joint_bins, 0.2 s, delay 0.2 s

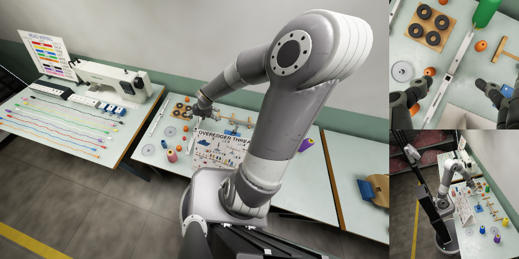R joints 9 21 33 129 -44 22 129, 518 174 883, 29 10 -95, 20 -98 -4, 85, tips 0 -55 176, 30 123 159, 0 53 178, -30 123 159. Torso joints 714. Base. Camera 7 163 1567, 51 4 -86, 9 -100 0

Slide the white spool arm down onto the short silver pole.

125 139 127 115 141 150 135 143 128 128 128 128 128 128 128 128 128 128 128 128 128 128 128 128
